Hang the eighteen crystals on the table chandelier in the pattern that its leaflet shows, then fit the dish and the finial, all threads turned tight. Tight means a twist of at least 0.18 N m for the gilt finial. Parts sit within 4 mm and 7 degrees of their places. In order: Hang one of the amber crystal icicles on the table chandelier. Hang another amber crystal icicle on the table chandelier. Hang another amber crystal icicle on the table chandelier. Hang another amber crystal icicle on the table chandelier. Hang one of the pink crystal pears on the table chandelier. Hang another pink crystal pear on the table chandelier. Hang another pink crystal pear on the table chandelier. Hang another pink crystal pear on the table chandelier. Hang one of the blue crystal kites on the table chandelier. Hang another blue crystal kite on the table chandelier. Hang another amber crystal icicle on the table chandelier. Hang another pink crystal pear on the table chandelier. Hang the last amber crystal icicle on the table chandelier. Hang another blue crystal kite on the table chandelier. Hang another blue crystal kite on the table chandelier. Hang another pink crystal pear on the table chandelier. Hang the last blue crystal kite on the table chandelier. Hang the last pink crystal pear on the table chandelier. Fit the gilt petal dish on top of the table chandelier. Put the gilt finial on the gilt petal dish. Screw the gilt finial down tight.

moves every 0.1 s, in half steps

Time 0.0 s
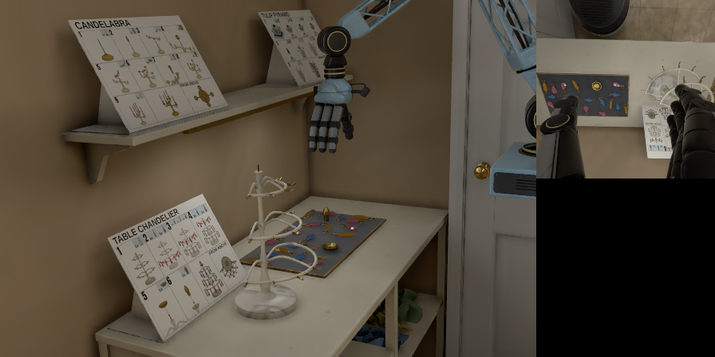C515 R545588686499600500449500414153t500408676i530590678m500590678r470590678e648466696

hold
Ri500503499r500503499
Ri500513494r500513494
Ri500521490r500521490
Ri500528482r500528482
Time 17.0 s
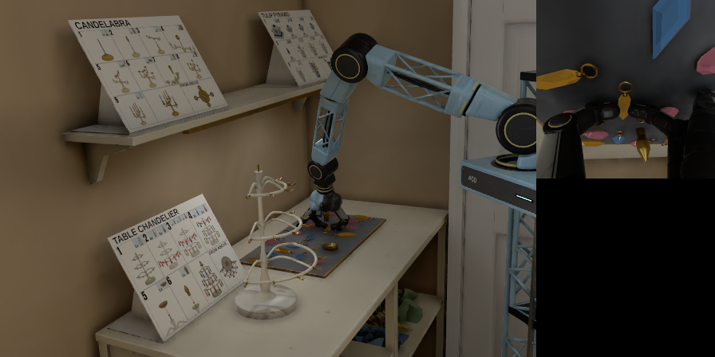C515 R547693789507594534409492540011t500480657i530619662m500513660r470613667e563533704

Ri500498502
Rt500503499r500504497
hold
R502502499
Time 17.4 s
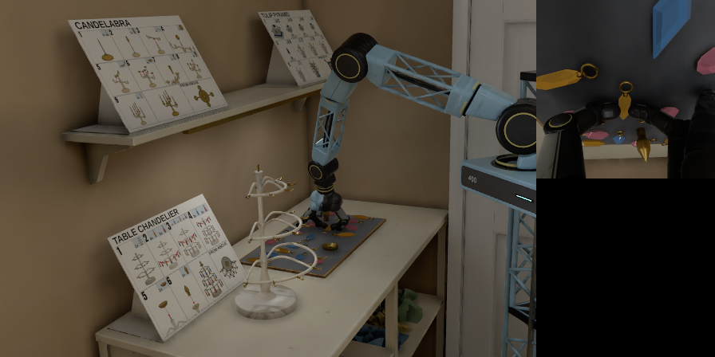C515 R547693789507594534409492540010t500480657i530619662m500514660r470614666e563533704

R502492499
R502478499
R501458497499496498500
R506450481494488501500t500503499i500498502m500495498r500501499
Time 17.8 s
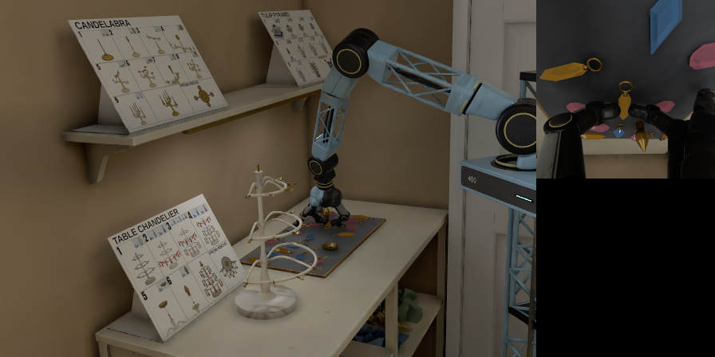C515 R547688789507594534408493538010t500480657i530617663m500514660r470615666e565530703

R516452456488478504500t500504499i500495503m500494498r500498501
R526458428486466503500t500504498i500494504m500493497r500497502
R531460406484458504500t500505498i500493505r500497502
R534462391484454504500t500505497i500492505m500492496
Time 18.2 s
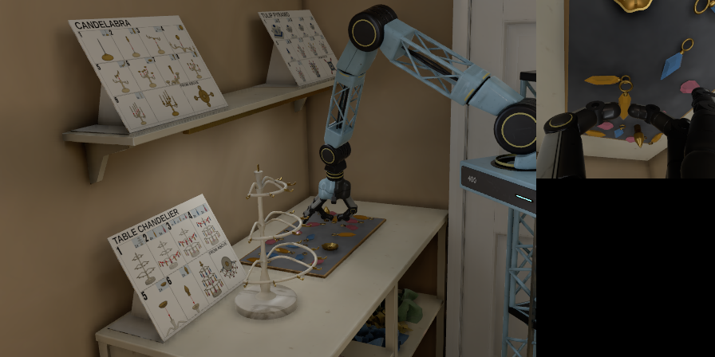C515 R552679773498597526401494515010t500480658i530611668m500513660r470607671e577513707

R538462384485454501500t500506497i500492505m500490496r500501499
R536464381484454499500m500490495
R531466376486452498500t500507497i500494503r500502499
R530470377486452498500i500495503
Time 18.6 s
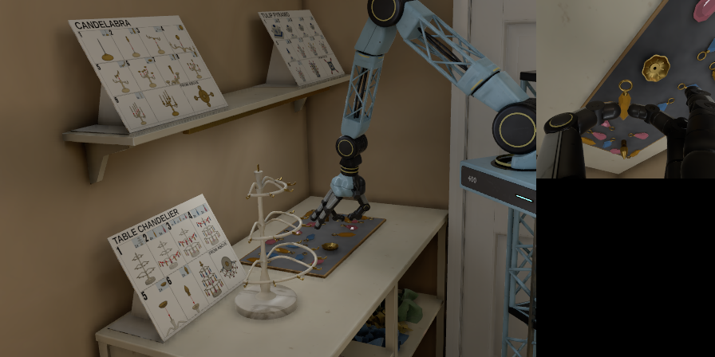C515 R559672748491598515402494481009t500481658i530602673m500513660r470605673e591498708

R529472376487454496500
R524472376487454496500i500496502
R521472373488454495500
R521474373488454495500
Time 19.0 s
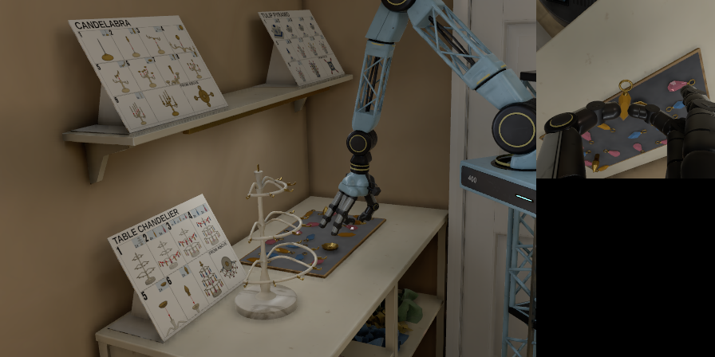C515 R564667723491599505413495451009t500481658i530598675m500513660r470607671e599488703

R515476371490454494500
R513478372490454494500i500498500
R508478370492454493500
R505478369492452493500
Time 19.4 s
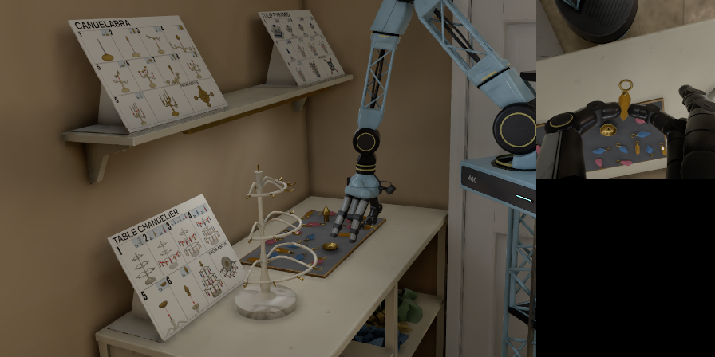C515 R566662696495600498433495426009t500481658i530595676m500513660r470607671e601482694

R501480369494452492500
R499482370494454492500
R493482371494454492500e484490443
R487482372495454491500e482494442
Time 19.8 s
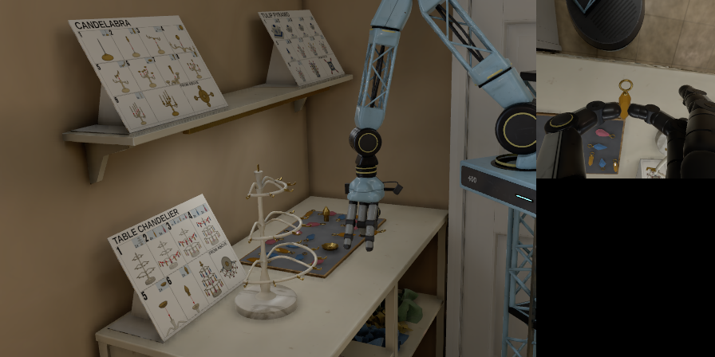C515 R565658670502600494461495408009t500481658i530595676m500513660r470607671e599479682

R481484370495454491500e478500444
R476486373496454493500e476506447
R472488375496454493500
R466490376498454492500
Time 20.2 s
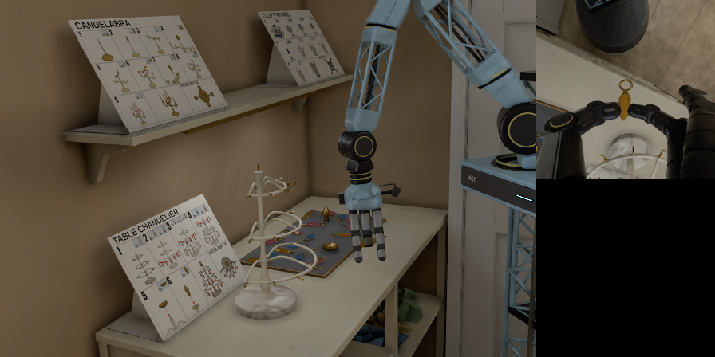C515 R560655644509599495493495400009t500481658i530595676m500513660r470607671e594479669

R457492376498452492500
R448492380499452494500
R444496385499454494500
R435498390502454495500
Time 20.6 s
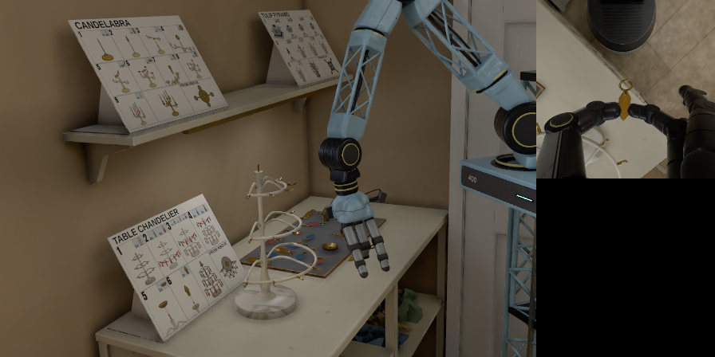C515 R550654619515599499526495404009t500481658i530595676m500513660r470607671e585485659

R426502394502454495500
R416504401502454495500
R409508409502456495500
R401512420504456494500
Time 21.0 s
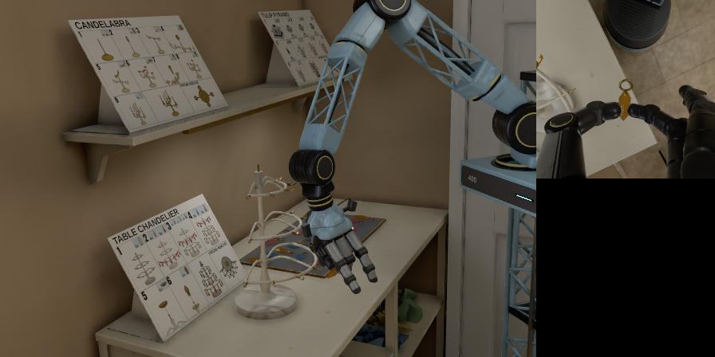C515 R532655600519598507556495417009t500481658i530595676m500513660r470607671e573497649

R394516428504456495500
R387520441504456495500
R382522452505458497500
R378526468505458497500
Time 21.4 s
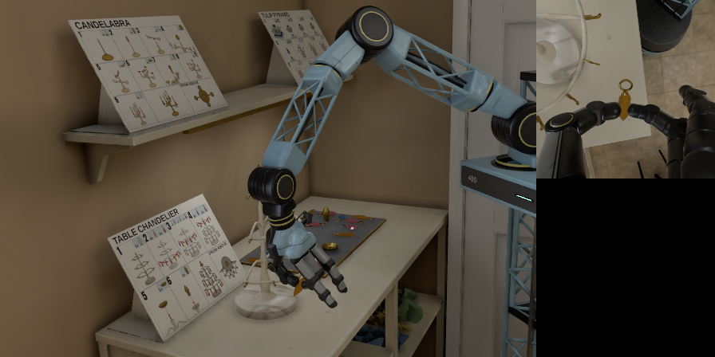C515 R509659588520597517578495438009t500481658i530595676m500513660r470607671e560515640

R375530478508458498500
R378532490508460498500
R384534501509464500500
R403528509509470500500
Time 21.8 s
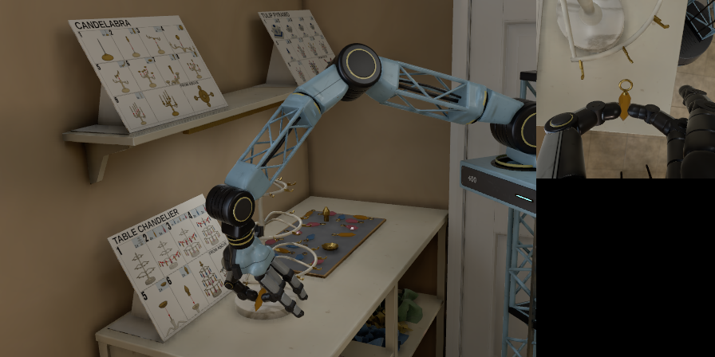C515 R484665587517595527592494461009t500481658i530595676m500513660r470607671e551537630

R429522511507478501500
R453514508505486502500
R472508507504492503500
R486504503502494504500
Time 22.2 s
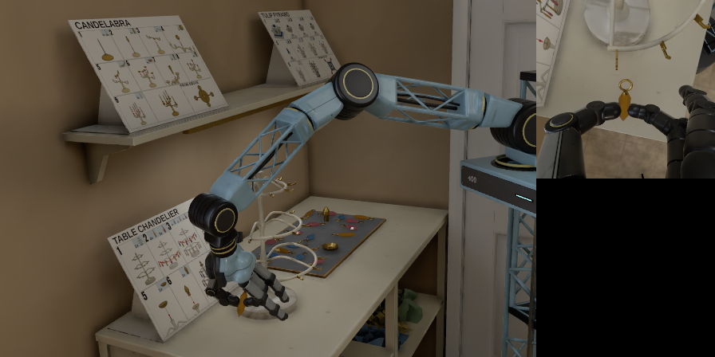C515 R476668589515594532595495470009t500481658i530595676m500513660r470607671e549548625

R495502503t500505497i500499501m500494498
Rt500503498i500501500m500496499
Ri500503499r500503498
Ri500505498r500504497
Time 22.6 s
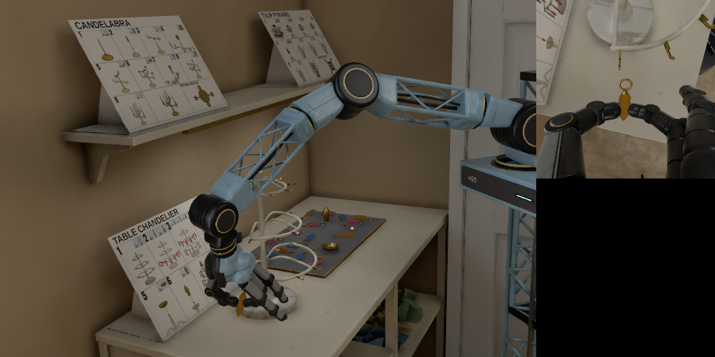C515 R475668589514594532596496471010t500481658i530597675m500513661r470607671e549548625

R500500509i500505498r500505497
R499500525502500499500
R499502534504500498500i500503498
R498504530506500499500
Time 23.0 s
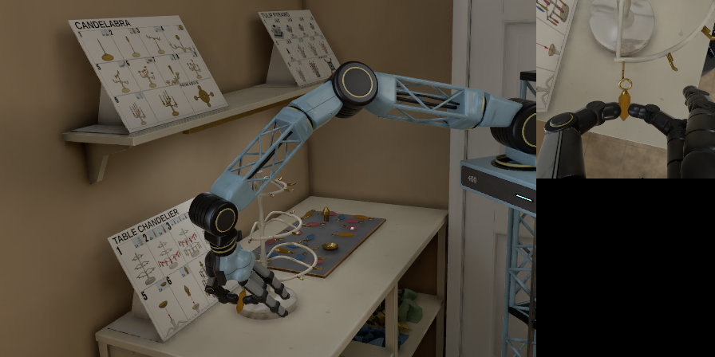C515 R475668594514593534596496471009t500481658i530601673m500513661r470611668e548547627

R499508521510498497500
R501510515510498497500
R502512513510500497500
R501514511513502498500
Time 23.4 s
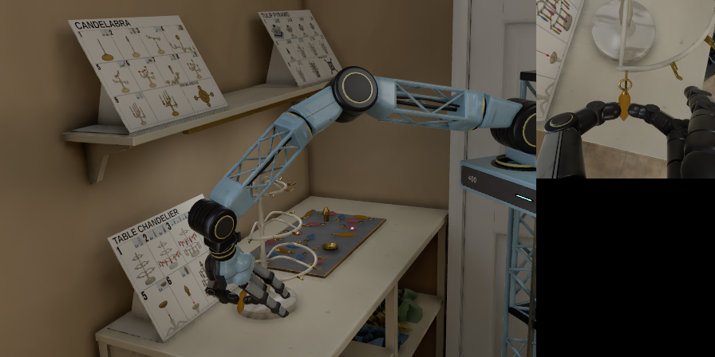C515 R475670597516590540596496471010t500481658i530602672m500513661r470611668e548550625

R501514506511502499500
R502514504509500500500m500495497
R501510506506500499500
R501508506504502500500
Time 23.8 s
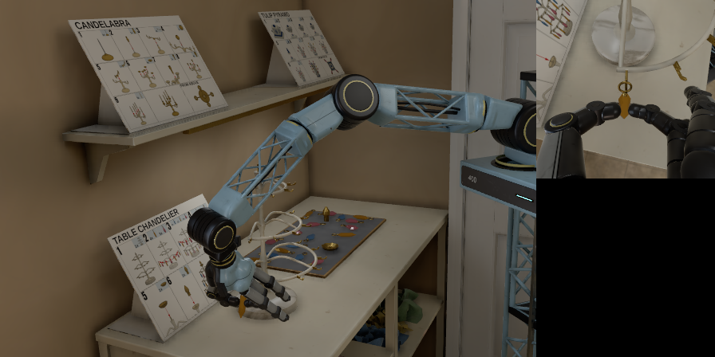C515 R475673598517588545595497470010t500481658i530602672m500514661r470611668e548554622

R500504504m500495498
hold
hold
Rm500496498
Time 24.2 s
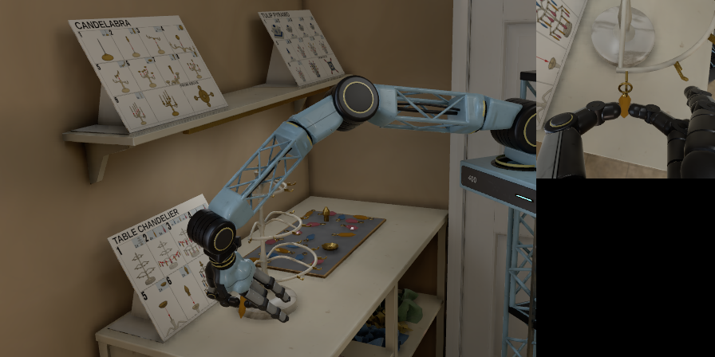C515 R475673599517587545595497469010t500481658i530602672m500514661r470611668e548555621

Rt500501499m500499499
Rt500499500m500501500
hold
Rt500498500m500501500
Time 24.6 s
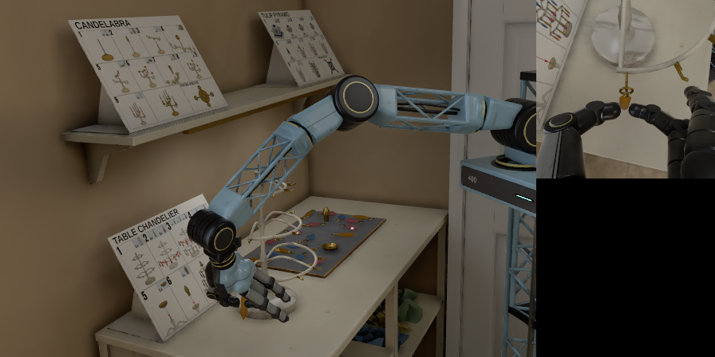C515 R475673599517588545595497469012t500480658i530602672m500515661r470611668e548555621

Rt500497500i500506496m500504499r500504497
Rt500494500i500513492m500507499r500508494
Rt500493500i500517489m500508499r500509493
Rt500496500i500515489r500508493
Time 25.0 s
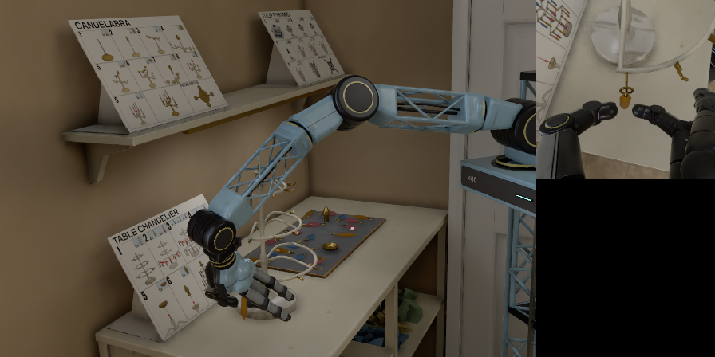C515 R475673599517588545595497469024t500475658i530616664m500521660r470619662e548555621

Ri500510492r500506495
Ri500506495r500504496
Rr500505496
Rr500504496
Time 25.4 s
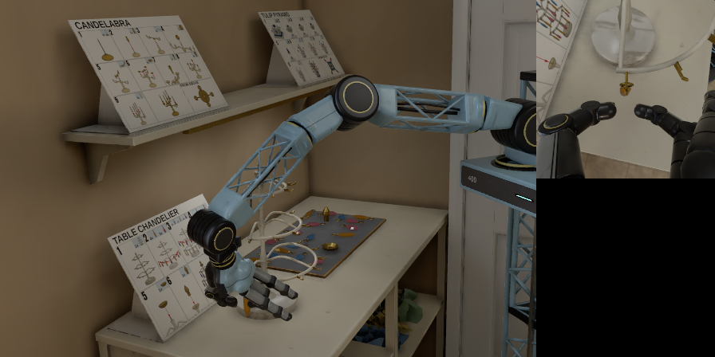C515 R475673599517588545595497469027t500474657i530624657m500523660r470622659e548555621

Rr500504496
Rr500502498
hold
hold
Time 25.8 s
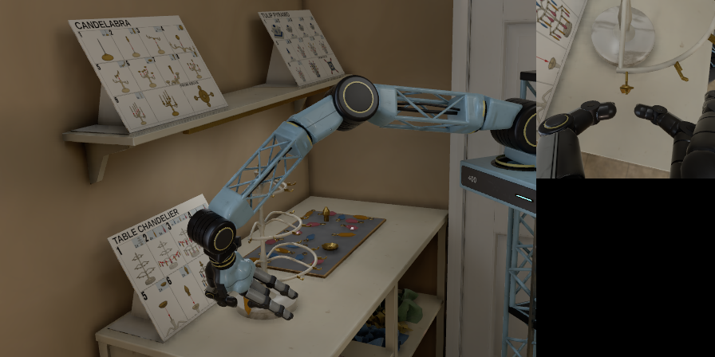C515 R475673599517588545595497469027t500474657i530624657m500523660r470625656e548555621

hold
hold
hold
hold
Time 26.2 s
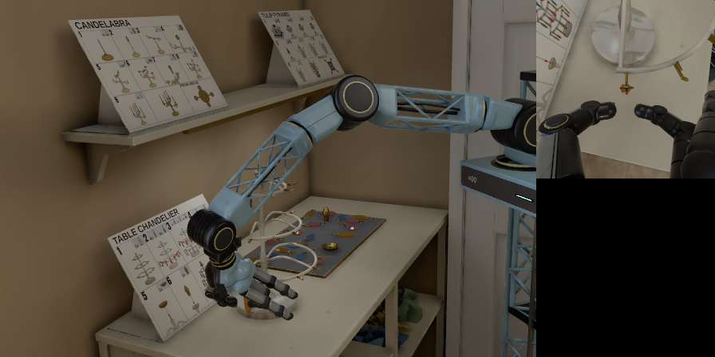C515 R475673599517588545595497469027t500474657i530624657m500523660r470625657e548555621

hold
hold
hold
hold
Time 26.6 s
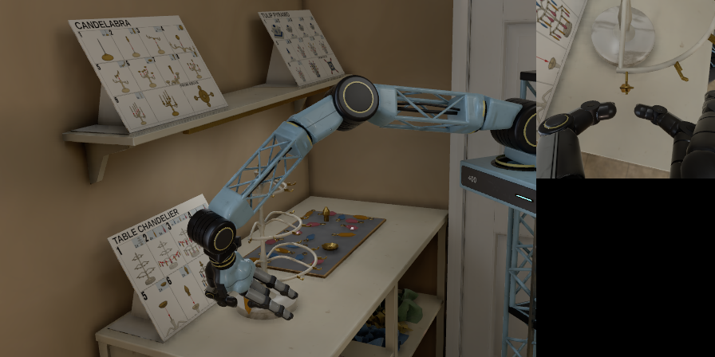C515 R475673599517588545595497469027t500474657i530624657m500523660r470625657e548555621

hold
hold
hold
hold
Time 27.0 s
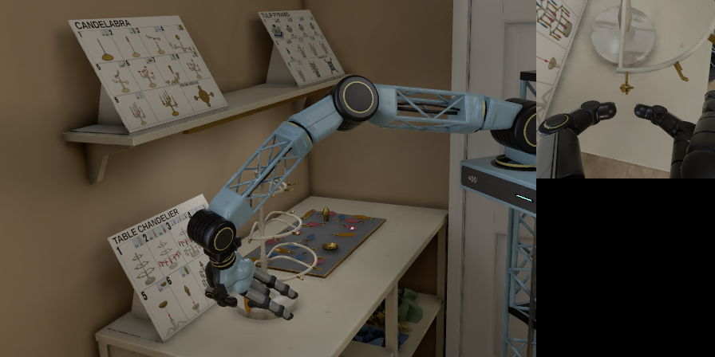C515 R475673599517588545595497469027t500474657i530624657m500523660r470625657e548555621

hold
hold
hold
hold
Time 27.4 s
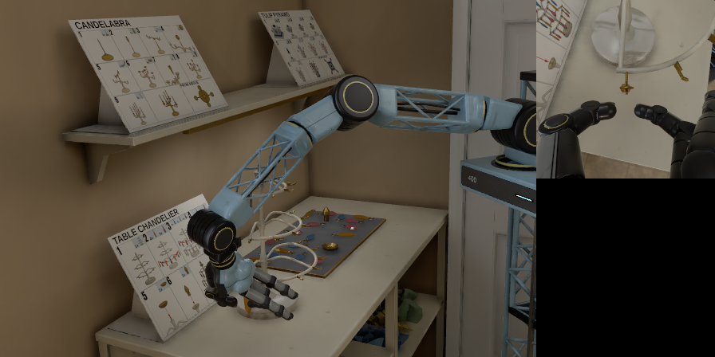C515 R475673599517588545595497469027t500474657i530624657m500523660r470625657e548555621

hold
hold
hold
hold
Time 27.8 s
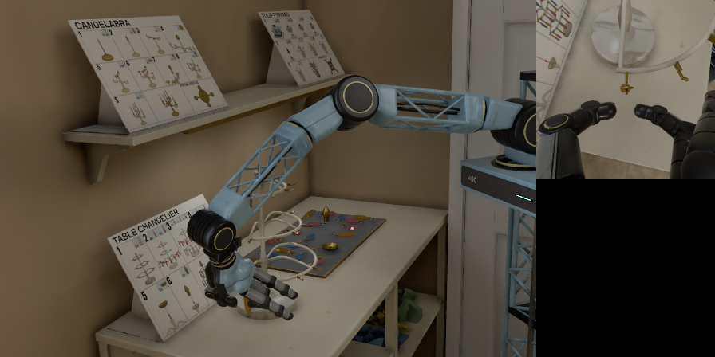C515 R475673599517588545595497469027t500474657i530624657m500523660r470625657e548555621

hold
hold
hold
hold
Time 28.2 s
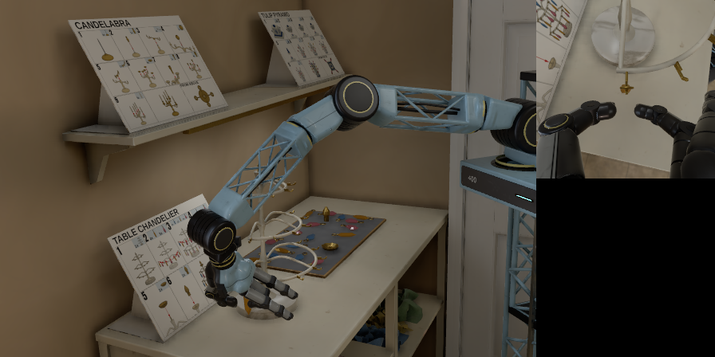C515 R475673599517588545595497469027t500474657i530624657m500523660r470625657e548555621

hold
hold
hold
hold
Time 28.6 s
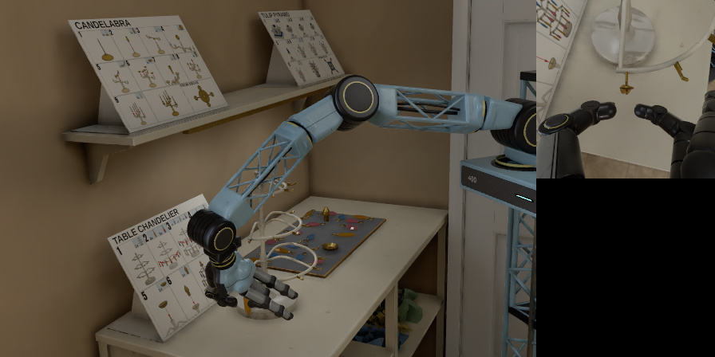C515 R475673599517588545595497469027t500474657i530624657m500523660r470625657e548555621

hold
hold
hold
hold
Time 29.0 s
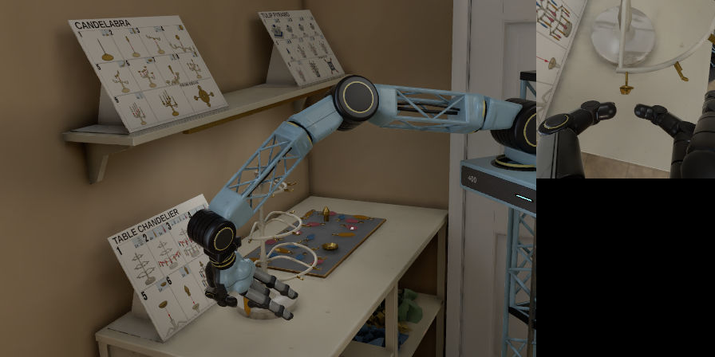C515 R475673599517588545595497469027t500474657i530624657m500523660r470625657e548555621

hold
hold
hold
hold
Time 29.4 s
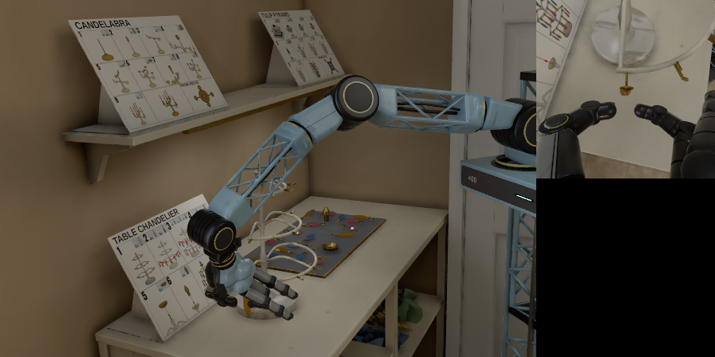C515 R475673599517588545595497469027t500474657i530624657m500523660r470625657e548555621

hold
hold
hold
hold
